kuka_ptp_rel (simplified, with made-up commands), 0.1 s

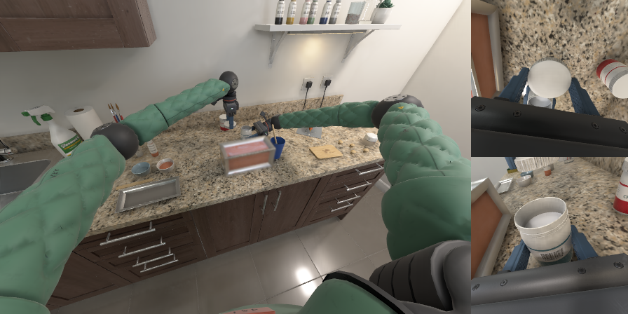R joints 93 51 -120 77 3 62 -112, 875 -309 45, 1 96 -29, 100 -1 -1, 60. L joints 83 0 -76 65 -102 99 149, 883 -218 138, 0 0 -100, 100 -6 0, 66. Torso joints 699. Camera 149 -30 556, 72 -22 -66, -29 -96 0

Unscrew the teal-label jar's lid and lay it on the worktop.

R: PTP_REL {A1 0.14, A2 1.58, A3 0.26, A4 1.20, A5 0.21, A6 -2.54, A7 0.61}
R: GRIP(55.8)
L: PTP_REL {A1 -1.13, A2 0.93, A3 -0.63, A4 0.75, A5 -0.52, A6 -1.00, A7 -1.38}
L: GRIP(61.5)
SET_torso({t1 1.3})
